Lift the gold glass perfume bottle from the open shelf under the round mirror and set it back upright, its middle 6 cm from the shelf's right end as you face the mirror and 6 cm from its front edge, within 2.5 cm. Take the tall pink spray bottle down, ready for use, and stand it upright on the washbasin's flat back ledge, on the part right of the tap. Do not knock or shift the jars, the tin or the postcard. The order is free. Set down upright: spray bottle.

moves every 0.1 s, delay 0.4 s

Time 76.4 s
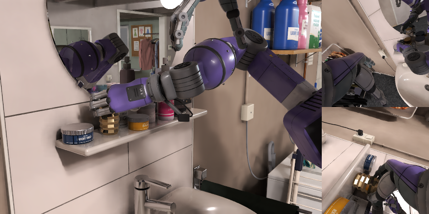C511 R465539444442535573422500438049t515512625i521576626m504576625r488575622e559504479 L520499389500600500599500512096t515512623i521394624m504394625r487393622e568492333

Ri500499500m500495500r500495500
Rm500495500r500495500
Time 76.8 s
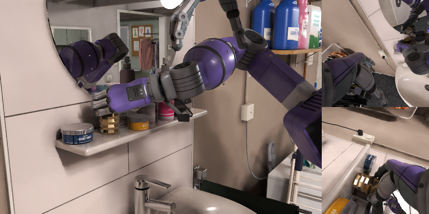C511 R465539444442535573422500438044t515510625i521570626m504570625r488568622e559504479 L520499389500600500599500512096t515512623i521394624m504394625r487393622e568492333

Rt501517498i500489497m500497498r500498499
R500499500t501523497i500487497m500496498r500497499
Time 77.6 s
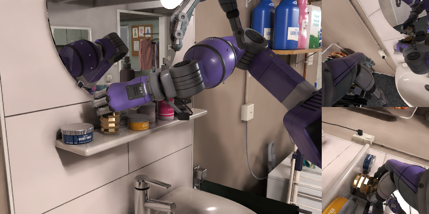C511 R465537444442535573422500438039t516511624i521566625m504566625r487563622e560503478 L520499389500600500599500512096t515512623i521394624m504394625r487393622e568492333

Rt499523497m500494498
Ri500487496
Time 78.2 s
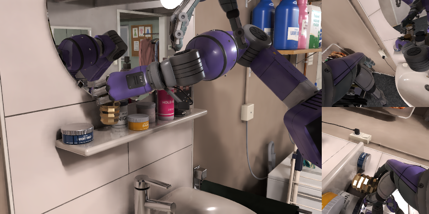C511 R465532444442535573422500438039t516511625i521566626m504565625r487563622e562501478 L520499389500600500599500512096t515512623i521394624m504394625r487393622e568492333

R538477497500506499500e519488502
R544478504500508499500e523488504
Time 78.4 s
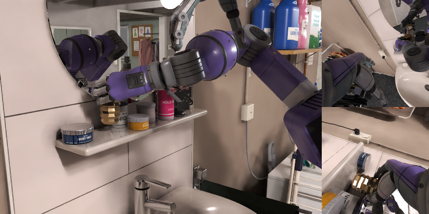C511 R466532443442535573422500438039t515511625i521566626m504565625r487563622e562501478 L520499389500600500599500512096t515512623i521394624m504394625r487393622e568492333

R547481511500510500500e527489507
R548486519500511500500e528493510
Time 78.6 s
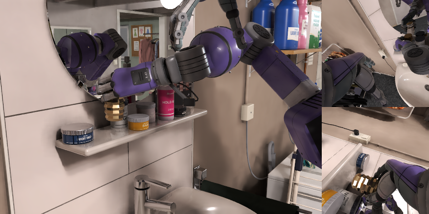C511 R472528442443535574420499439039t515511625i521566626m504565625r487563622e565499478 L520499389501600500599499513096t515512623i521394624m504394625r487393622e568492333

R547490524500512500500e527496513
R545493528500513499500e526500514
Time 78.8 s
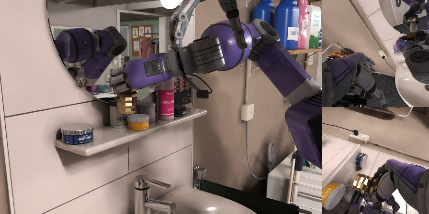C511 R481523443447535577417500444039t515511625i521566626m504565625r487563622e570496479 L520499389500600500599500512096t515512623i521394624m504394625r487393622e568492333

R544495531500514499500e526503516
R541496533500514499500e524506516
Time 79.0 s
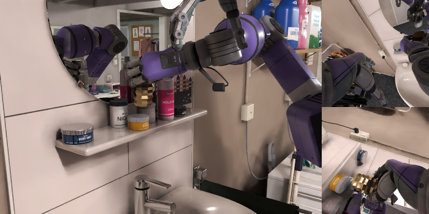C511 R492520447453535581413499450039t515511625i521566626m504565625r487563622e576495481 L520499389501600500599499512096t515512623i521394624m504394625r487393622e568492333

R540494536500515500500e524507516
R537493538500517500500e526504511
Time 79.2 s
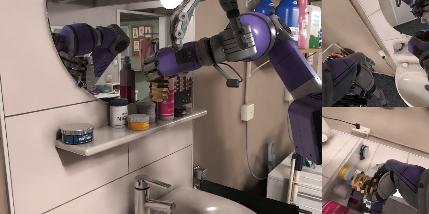C511 R499519451458535584410499456039t515511625i521565626m504565625r487563622e579494483 L520499389500600500599500512096t515512623i521394624m504394625r487393622e568492333

R533491540500518499500e529500506
R527488541500519499500e531495499
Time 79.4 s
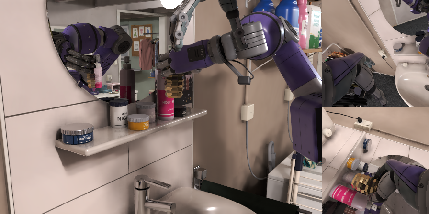C511 R510518459468535588406500466039t515511625i521565626m504565625r487563622e587496489 L520499389500600500599499512096t515512623i521394624m504394625r487393622e568492333

R520485542500520499500e523495498
R511484542500520500500
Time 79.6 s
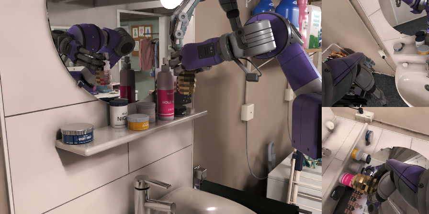C511 R519516468478535591403499477039t515511625i521565626m504565625r487563622e593497492 L520499389500600500599500512096t515512623i521394624m504394625r487393622e568492333

R503485541500518500500
R497491542501512500500e508499499
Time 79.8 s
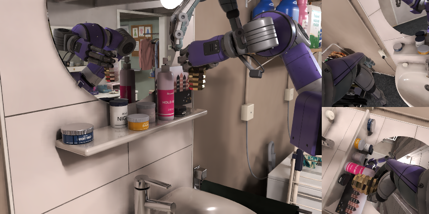C511 R525514476491535593400500490039t515511625i521565626m504565625r487563622e599497492 L520499389500600500599500512096t515512623i521394624m504394625r487393622e568492333

R494498543t498522497m501494498r501497499e511507507
R493506536501496500500e513518517
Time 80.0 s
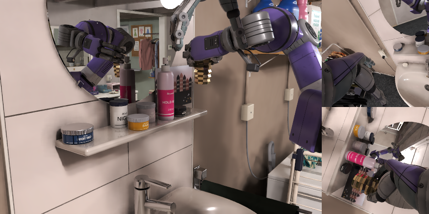C511 R528510485504535593400500505039t515511625i521565626m504565625r487563622e602497492 L520499389500600500599500512096t515512623i521394624m504394625r487393622e568492333

R492514527500488500500e517523520
R491519518500483500500e530514509
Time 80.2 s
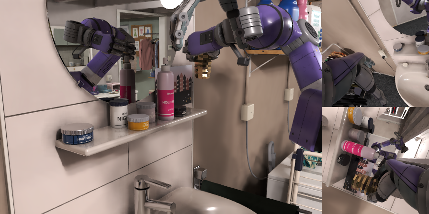C511 R528509492512536593401500513039t515511625i521565626m504565625r487563622e602497492 L520499389500600500599500512096t515512623i521394624m504394625r487393622e568492333

R491520512501482500500e539500495
R493522509500481500500e541494487
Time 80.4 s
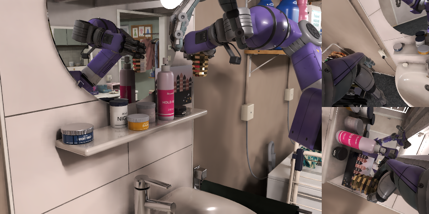C511 R527509500514535593401500515039t515511625i521565626m504565625r488563622e604498493 L520499389500600500599500512096t515512623i521394624m504394625r487393622e568492333

R494523509500481500500e538494485
R494526510499481500500e531499488
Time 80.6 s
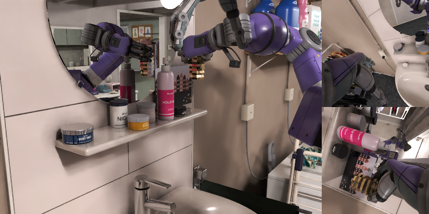C511 R524513506501535594400500501039t514511625i522565626m504565625r488563622e611503498 L520499389500600500599500512096t515512623i521394624m504394625r487393622e568492333

R493528510499482500500e524503493
R494527508500484500500t500523497r500497499e516508500
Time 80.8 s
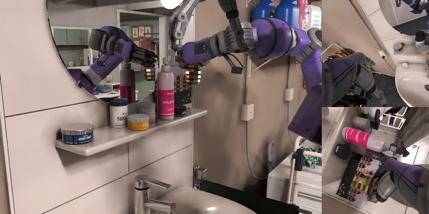C511 R522518508488534593401500487039t514511625i522565626m504565625r488563622e620502495 L520499389500600500599500512096t515512623i521394624m504394625r487393622e568492333

R496526506500487500500e510512506
R497523504499491500500e506514509
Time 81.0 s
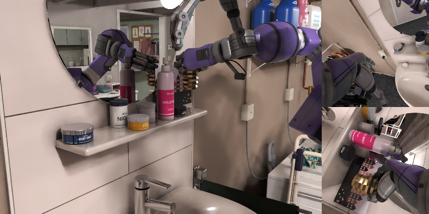C511 R521522510479534592403500477039t514511625i522565626m504565625r488563622e624502494 L520499389500600500599500512096t515512623i521394624m504394625r487393622e568492333

R498519503499495500500
R499515501500497499500
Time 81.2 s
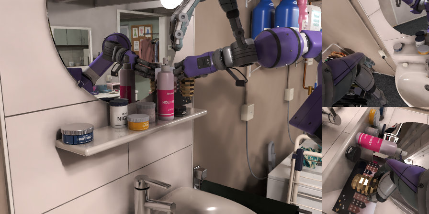C511 R519528511467535588406500465039t514511625i522565626m504565625r488563622e629502492 L520499389500600500599499512096t515512623i521394624m504394625r487393622e568492333

R499511500
R500506500500500500500
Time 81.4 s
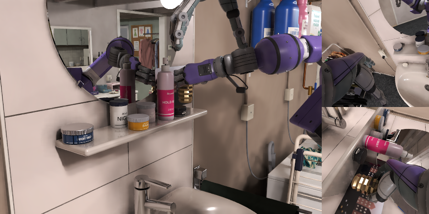C511 R518533512460534585410500457039t515511625i522565626m504565625r488563622e631505494 L520499389500600500599500512096t515512623i521394624m504394625r487393622e568492333

R500502500
hold
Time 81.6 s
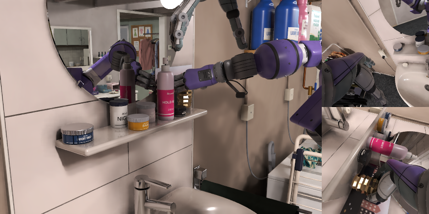C511 R517537513457535583411500454039t515511625i522565626m504565625r488563622e632508496 L520499389500600500599500512096t515512623i521394624m504394625r487393622e568492333

hold
Rt501512499i499494498m500497499r500499500
